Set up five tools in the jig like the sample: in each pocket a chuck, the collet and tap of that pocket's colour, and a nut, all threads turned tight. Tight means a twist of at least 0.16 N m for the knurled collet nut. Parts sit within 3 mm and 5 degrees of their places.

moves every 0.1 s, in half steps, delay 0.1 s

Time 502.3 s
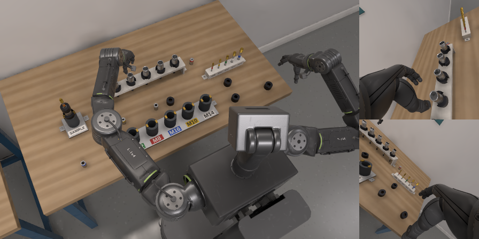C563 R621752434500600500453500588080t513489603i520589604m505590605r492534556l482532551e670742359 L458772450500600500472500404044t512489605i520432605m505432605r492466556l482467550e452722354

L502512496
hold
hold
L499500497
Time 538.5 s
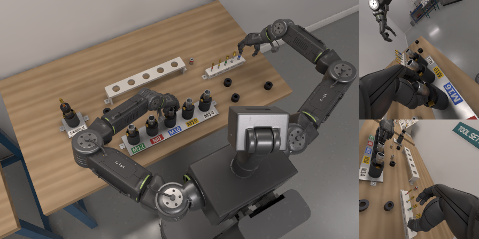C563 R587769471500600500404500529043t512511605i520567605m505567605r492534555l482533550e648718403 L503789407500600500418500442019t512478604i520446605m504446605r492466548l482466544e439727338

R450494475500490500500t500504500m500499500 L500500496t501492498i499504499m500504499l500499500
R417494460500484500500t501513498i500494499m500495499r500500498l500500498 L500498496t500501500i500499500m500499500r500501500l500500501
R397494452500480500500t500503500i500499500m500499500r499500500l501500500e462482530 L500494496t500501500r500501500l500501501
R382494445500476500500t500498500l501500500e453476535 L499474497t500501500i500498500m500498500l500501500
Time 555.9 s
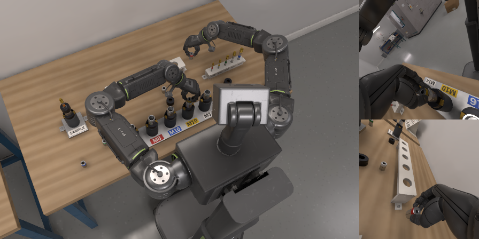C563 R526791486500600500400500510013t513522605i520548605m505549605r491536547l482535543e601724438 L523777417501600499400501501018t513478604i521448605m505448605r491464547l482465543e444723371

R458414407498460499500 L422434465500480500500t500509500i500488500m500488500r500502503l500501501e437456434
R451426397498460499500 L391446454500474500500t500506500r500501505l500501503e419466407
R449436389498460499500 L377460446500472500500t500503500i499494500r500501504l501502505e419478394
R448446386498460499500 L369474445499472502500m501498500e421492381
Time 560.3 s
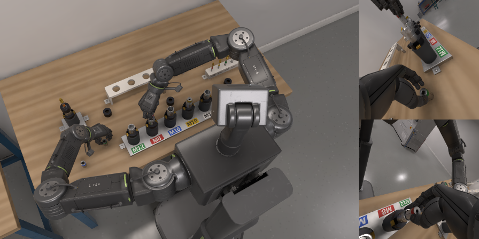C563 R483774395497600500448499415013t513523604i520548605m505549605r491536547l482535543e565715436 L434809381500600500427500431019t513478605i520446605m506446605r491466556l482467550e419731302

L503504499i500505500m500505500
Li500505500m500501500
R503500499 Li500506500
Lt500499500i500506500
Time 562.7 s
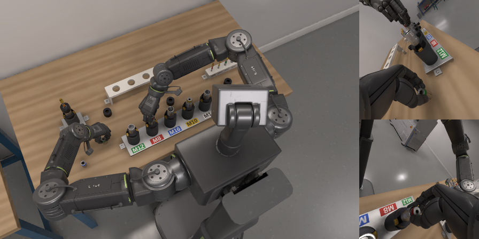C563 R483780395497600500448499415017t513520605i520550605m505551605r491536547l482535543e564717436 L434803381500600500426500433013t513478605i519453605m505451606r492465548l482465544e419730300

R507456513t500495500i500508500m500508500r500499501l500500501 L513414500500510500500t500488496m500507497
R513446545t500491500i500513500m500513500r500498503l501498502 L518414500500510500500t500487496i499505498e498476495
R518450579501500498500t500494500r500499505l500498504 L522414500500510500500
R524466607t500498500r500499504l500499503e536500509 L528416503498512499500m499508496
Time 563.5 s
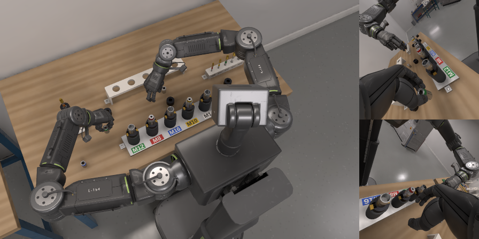C563 R489772421498600500448499415037t513514605i520564605m505564605r492534553l482533547e573718438 L442776383500600500418500442013t512477604i519453605m505451605r492464547l482465543e419723298

R530540618r500500502l500500501e499534502 L563440505500510500500
R529556611l500500501e488540501 L571450507500512500500
R526572603501500498500r500500502l500500501 L576460509500512500500
R521590587502500496500r500500501l500500501 L582474510500512500500
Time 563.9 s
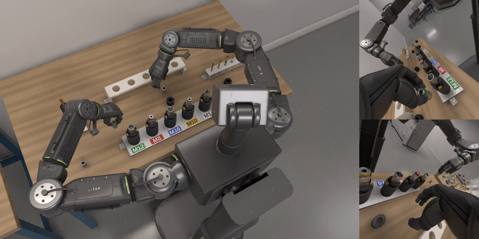C563 R493780439498600499448499415037t513515605i520564605m505564605r492534555l482533548e573724438 L453768384500600500415500447013t512477604i519453605m505451605r492464547l482465543e419721301

R517602567l500500501 L582488510500510500500
R514600543 L566508507498508499500
R509586522l501500501 L545522505501506498500
R504562509 L524524501501504498500
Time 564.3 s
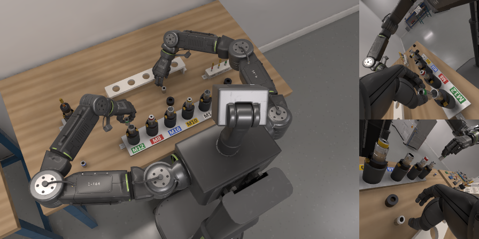C563 R495795449500600499448499415037t513515605i520564605m505564605r492534555l482533549e568734436 L463768386499600500412499452013t512477604i519453605m505451605r492464547l482465543e418721307

R504542502e483520494 L512520499
R503524499 Li500504499
L504506497
L503502499
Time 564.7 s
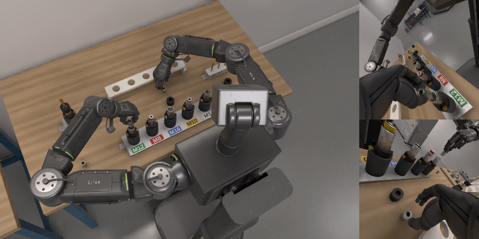C563 R495801449500600500448500415037t513515605i520564605m505564605r492534555l482533550e567736436 L464771386500600500412500452013t512477604i520453605m505451605r492464547l482465543e418722307

hold
hold
hold
R504510497t500506500i500495500m500495500 L505504496504500502500
R504520497 L507508495508500502500
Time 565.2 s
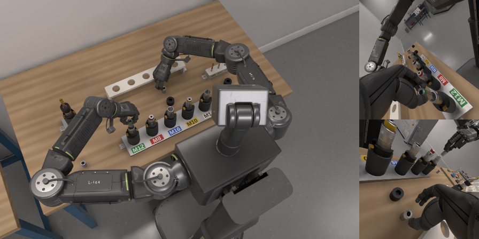C563 R495801449500600500448500415035t513516605i520563605m505563605r492534555l482533550e567736436 L465771386500600501412500452012t512477604i520454605m505451605r492464547l482465543e418722307

R504532497i500495500m500495500 L507512495
R504538497t500505500i500495500m500495500 L505512496
R503538499t500505500i500495500m500495500 L504512497
R503532499t500505500i500495500m500495500 L503510499e501496503
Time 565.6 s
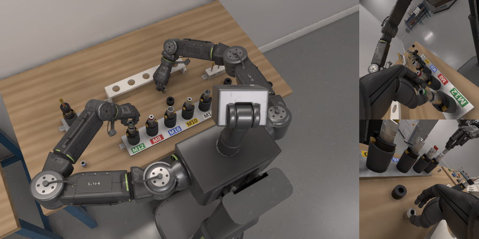C563 R495807449500600500448500415021t513522605i520556605m505556605r492534555l482533550e565740435 L465773385500600504412501452012t512477604i520454605m505451605r492464547l482465543e418723306

R503520499t500505500i500495500m500495500 L503508499
R504510497t500500499i500495500m500495500 L503506499
Rt500499500i500499500m500495500
R504502497t500505499i500499499m500499499 L503502499
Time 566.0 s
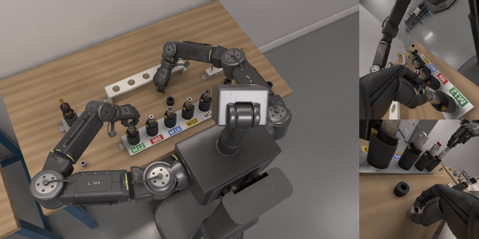C563 R495810449500600500448500415016t513523605i520552606m505551606r492534555l482533550e564741434 L465775385500600504412501452012t512477604i520454605m505451605r492464547l482465543e418723306

Rt501511498i500498499m500499499r500500499l500500499
Rt501515496i499495498m500497498r500500497l500500498
Rt501510497i499496499m500497499
Ri499495498m500496498l501500498
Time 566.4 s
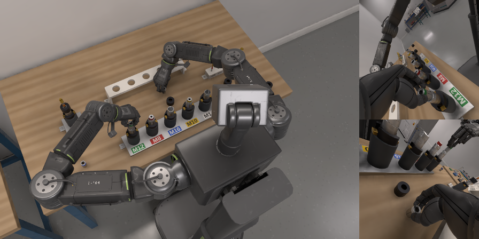C563 R495810449500600500448500415013t513526604i520552605m506552605r492534553l482533548e564742434 L465775385500600504412501452012t512477604i520454605m505451605r492464547l482465543e418723306

Rr500500498l501500498 L503504499
Rt501510497r500500498 L503512499
Ri499495499r500500498l500500498 L503520499
Rr500500498l500500498 L503522499
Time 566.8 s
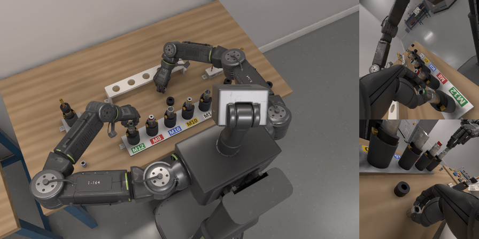C563 R495810449500600500448500415013t513526604i520552605m506552605r492534551l483533546e564742434 L465777385500600503412501452012t512477604i520454605m505451605r492464547l482465543e418723306

Rm499496499r500500498 L503520499
Rt501511497r500500498l500501498 L503514499
Rr500501498 L503510499
Ri499494498m500495498 L503504499
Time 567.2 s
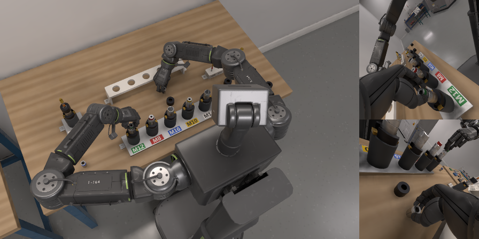C563 R495810449500600500448500415013t513526604i520552605m505552605r492534549l482534544e564742434 L465780385500600504412501452012t512477604i520454605m505451605r492464547l482465543e418724306

R503500499l500501499
Rt501511497r500501499 Lt501487497i499503499m500509496
Rt501512497
hold
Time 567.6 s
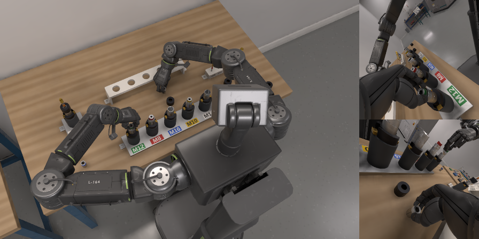C563 R495810449500600500448500415013t513526604i520552605m505552605r492535548l482535543e564742434 L465780385500600504412501452013t512477605i520453605m506451605r492464547l482465543e418724306

R503498499 Lt501490498i499503499m499507497
R503490499i499494498r499501499 Lt500497499i500501500m499502499
R503482499 Lt500501500i500499500m500499500
R503470499 Lt500501500i500499500
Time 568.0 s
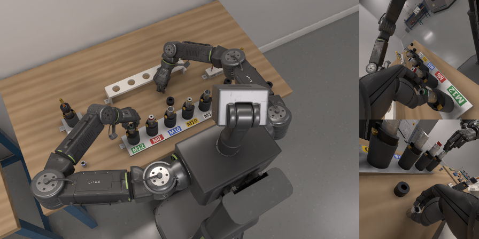C563 R495809449500600500448500415013t513526605i520552605m505552605r491536547l482535543e565741434 L465780385500600504412501452015t512479605i520453606m505450606r492464547l482465543e418724306

R504460497 L504494497t500501500i500498500m500498500
R502454496 L504482497t500502500i500497500m500498500
R504454497 L503470499t500505500i500493500m500493500r500501501l500500501
R503460499e502476505 L503462499t500508500i500486500m500489500r500500503l501502502
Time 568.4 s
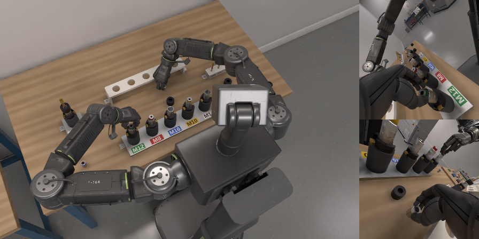C563 R495803449500600500448500415013t513526605i520552605m505552605r491536547l482535543e567738435 L465778385500600504412501452021t512481605i520449606m505446606r492464547l482465543e418724306

R503466499 L503460499t500505500r500501504l500501504
R503476499 L503470499t500501500r500503504l500501503
Lr500502503
Lt500498500r500501503l501500504
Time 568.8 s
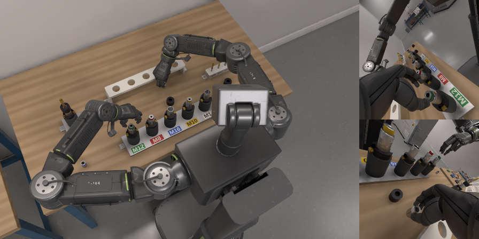C563 R495799449500600500448500415013t513526605i520552605m505552605r491536547l482535543e567735436 L465773385499600504412501452035t512485605i520437606m505437606r492467552l482467546e418722306

Lr500500502
Lr500500502
Ll500500501
Lr500500501 B496498500
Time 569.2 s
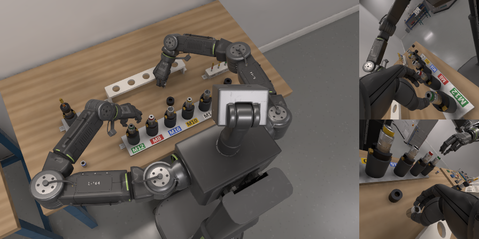C563 R495798449500600500448500415013t513526605i520552605m505552605r491536547l482535543e568735436 L465773385500600504412501452034t512484605i520437606m505437606r492467554l482467550e418722306

B485492500
B472484500
B463478501
B462478501
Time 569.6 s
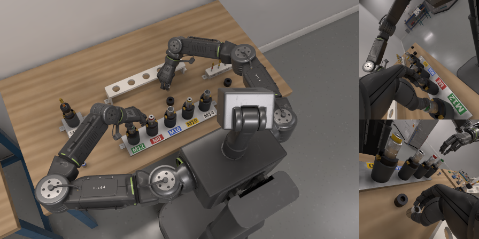C563 R505799443500600500448500415013t513526605i520552605m505552605r491536547l482535543e579734430 L475773379500600504412502452034t512484605i520437606m505437606r492467555l482467550e428722299

R506498496 B468482500
B481489500
hold
hold
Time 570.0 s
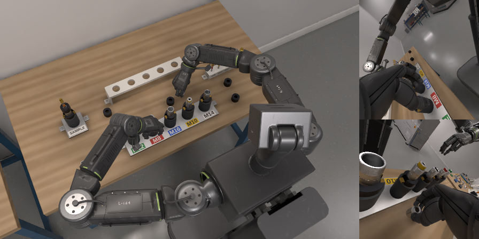C563 R516798436499600500448500415013t513526605i520552605m505552605r491536547l482535543e586735424 L486772372499600504412501452034t512484605i520437606m505437606r492467555l482467550e438722294

hold
hold
hold
hold
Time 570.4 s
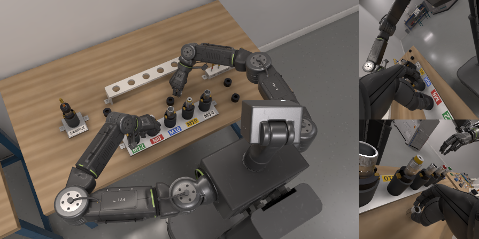C563 R514798437500600500448500415013t513526605i520552605m505552605r491536547l482535543e587735424 L484773373500600504412501452034t512484605i520437606m505437606r492467555l482467550e437722293

hold
hold
hold
hold
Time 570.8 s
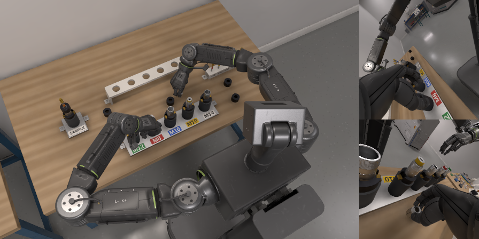C563 R514799437500600500448500415013t513526605i520552605m505552605r491536547l482535543e586735424 L484773373500600504412501452034t512484605i520437606m505437606r492467555l482467550e437722294

hold
R506482496500506500500 L478496491500496500500t500502500i500499500m500499500
R508464497500510500500 L446494486500490500500
R513442496500518500500 L410494479498482499500
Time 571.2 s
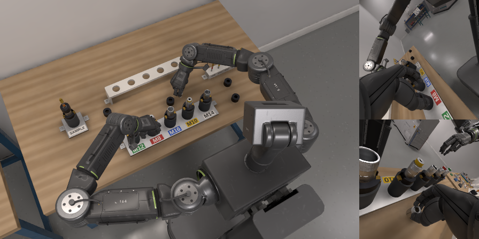C563 R515797437500600500446500416013t513526605i520552605m505552605r491536547l482535543e588733425 L481773372500600504413501451036t512485605i520436606m505436606r492467555l482467550e438723291

R518428491500522500500 L385494471498478499500
R525420490500526500500 L370498465497476501500
R533418488499526502500e565446513 L363502464497474501500
R540422487497526501500 L362508466497474501500
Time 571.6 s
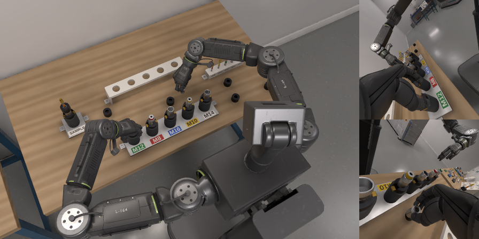C563 R518785436500600501435501424013t513526605i520552605m505552605r491536547l482535543e598726427 L461772368500600503420502440037t512486605i520436606m505436606r492467555l482467550e440724281

R546426485497526501500 L362514466499474502500
R552432482498526499500 L362522466497474501500
R560436479498526499500 L362530466499474502500
R567444478498526499500 L369544467497474501500
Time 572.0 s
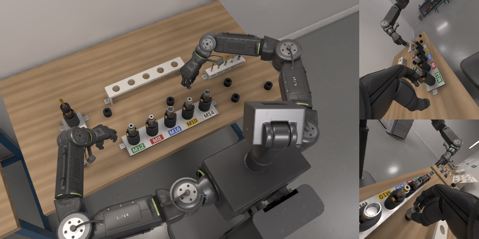C563 R525773433500600501425500434013t513526605i520552605m505552605r491536547l482535543e611718427 L438776362501600502430502429037t512486605i520436606m505436606r492467555l482467550e441724277

R573454476497526501500 L375556468497474501500
R578468475497526501500e593476480 L389578471496474503500
R578482475500526500500 L407594475498474504500
R562500480498522499500 L437596484498478504500
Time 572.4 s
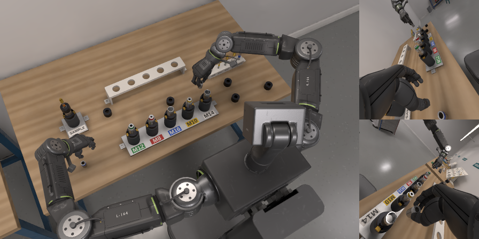C563 R537767430500600501416500446013t513526605i520552605m505552605r491536547l482535543e626714424 L419787358501600500441501419037t512486605i520436606m505436606r492467555l482467550e440726279

R543518486498516499500 L462588490499482502500
R524524492 L482568495499488502500e493510523
R511522496 L495546497
L498524499
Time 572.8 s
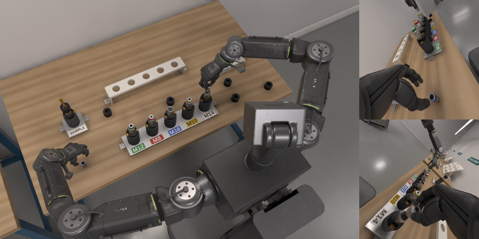C563 R542770428500600500412500452013t513526605i520552605m505552605r491536547l482535543e632715423 L414799357501600500447500415037t512486605i520436606m505436606r492467555l482467550e439728283

R504506497 L501512498
hold
hold
hold
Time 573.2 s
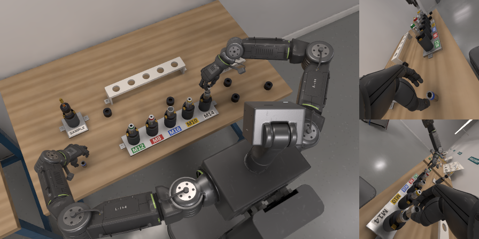C563 R542771428500600500412500452013t513526605i520552605m505552605r491536547l482535543e632715423 L414801357500600500448500415037t512486605i520436606m505436606r492467555l482467550e439729283

hold
R504504500 L503510499t500494500i500506500m500506500
R505508498502500501500 L503520499
R505512498 L504532497t500494500i500506500m500506500
R505512498 L503538499t500495500i500506500m500506500
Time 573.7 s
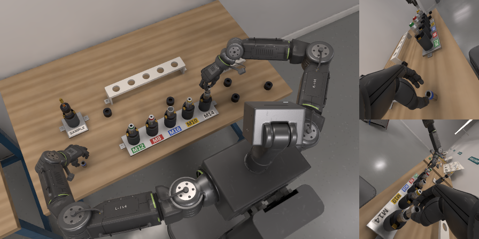C563 R543772428500600500412500452013t513526605i520552605m505552605r491536547l482535543e633716423 L414804357501600500448500415026t512480605i520442606m505442606r492467555l482467550e439729284

R503512499 L503536499t500495500i500506500m500506500
R503510499 L503530499t500495500i500506500m500506500
R503510499 L503520499t500495500i499507500m500506500
R503508499 Lt500499500i499507500m500506500
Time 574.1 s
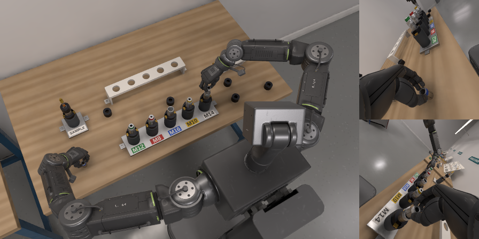C563 R543774428500600500412500452013t513526605i520552605m505552605r491536547l482535543e633717423 L414809357501600500448500415015t512476605i520449606m505448606r492467555l482467550e439731286

L503504499t500497499i500502499m500502499
Lt501492498i499503499m500503498
Ri499493498 Lt501486496i499504498m500504497r500500498l500500498
Lt502484495i499506498m499506497
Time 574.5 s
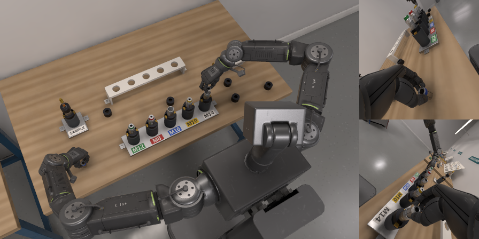C563 R543775428500600500412500452013t513526605i520552605m505552605r491536547l482535543e633717423 L414810357500600500448500415014t512476605i520450606m506449606r492467555l482467550e439731286

Lr500500497l501500498
Lt501486496l501500498
R503504499 L503500499r500500498
R504512497 Lr500500498l500500498
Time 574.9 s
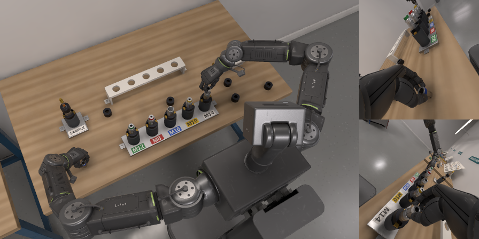C563 R543775428500600500412500452013t513526605i520552605m505552605r491536547l482535543e633717423 L414810357500600500448500415013t512475604i520450606m505449605r492467552l483467547e439731286

R504520497
R503524499e492502503 Lr500500498l500500498
R503522499e492500503
R501516498e492500503
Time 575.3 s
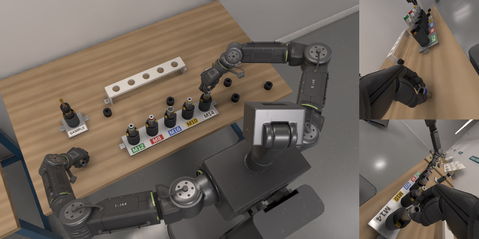C563 R543779428500600500412500452013t513526605i520552605m505552605r491536547l482535543e632718423 L414810357500600500448500415013t512475604i520450606m505449605r492467549l482467545e439732286

R501510498e495502502 Lr499499499l500499498
Re497502501
hold
Lr500499499l500499499
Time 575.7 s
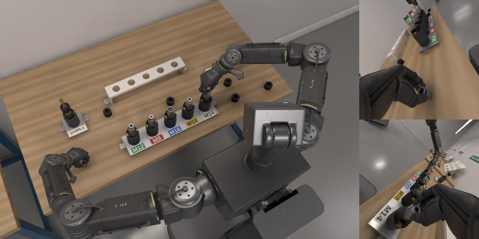C563 R543780428500600500412500452013t512526605i520552605m505552605r491536547l482535543e632718423 L414810357500600500448500415013t512475604i520450606m505449605r491466548l482466543e439732286

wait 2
Rt500506499i499496499m500498500 L503474499500502500500
Rt500501500i500499500m500499500 L504444500500504500500
R503498499t500499500i500501500m500501500 L514408507500508500500i498507497r500499499e501468480
R503494499t500499500i500502500m500502500 L529384513500512500500
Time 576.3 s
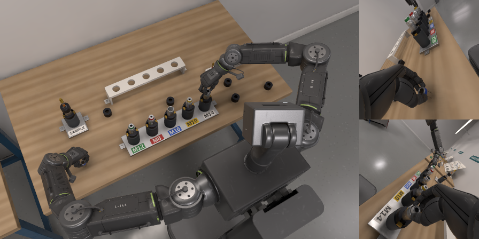C563 R543780428500600500412500452014t512524605i520552605m505552605r491536547l482535543e632718423 L414805357500600500446500416013t512475604i520450606m505449605r492465548l482465543e439730284

R504480500t500499500i500503500m500503500 L546376524500516500500
R507466504500502500500t500498500i500503500m500503500 L562380532500516500500
R520454517500504500500t500492499i500508500m500509500r500500502l500500502 L579392543500518500500
R534452535500508500500t500487499i500513500m500513500r500499503l500499503 L592404549500518500500
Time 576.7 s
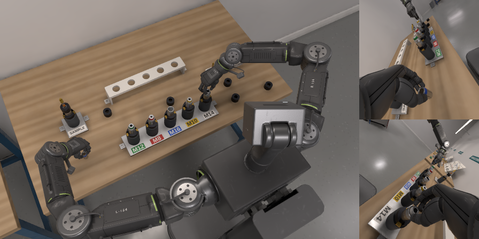C563 R543777428500600500412500453020t512523605i520555605m505555605r491536547l482535543e633716423 L422786361500600500440500420013t512475604i520450605m505449605r492464547l482465542e440725280

R548462551500510500500t500484499i500516500m500516500r500498506l500498505 L603416554500518500500
R558474563500510500500r500499503 L610426558500518500500
R562490567500510500500l500500503 L615436561500518500500
R563502570500510500500r500500502l501500501 L619446562501516498500
